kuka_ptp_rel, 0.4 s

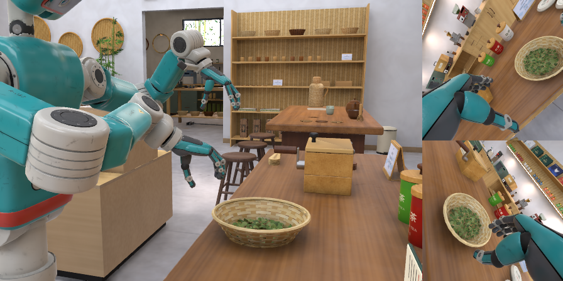R joints 76 14 -86 115 24 -75 70, 327 101 928, 21 17 -96, 80 54 27, 38, tips 10 7 82, 14 55 83, 3 55 83, -8 55 80, -19 57 72. L joints 18 69 29 120 75 -101 19, 296 309 1040, 0 0 -100, -100 0 0, 63, tips 10 8 81, 14 -69 82, 3 -70 83, -8 -70 80, -19 -69 68. Torso joints 344. Camera 532 -556 1111, -28 95 -16, 96 28 0

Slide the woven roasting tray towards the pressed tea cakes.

R: PTP_REL {A1 -6.48, A2 -2.32, A3 -6.38, A4 -8.64, A5 -11.48, A6 14.73, A7 -1.85}
R: GRIP(38.2)
L: PTP_REL {A1 -0.17, A2 -0.17, A3 -0.01, A4 0.16, A5 -0.19, A6 0.04, A7 0.03}
SET_torso({t1 1.0})
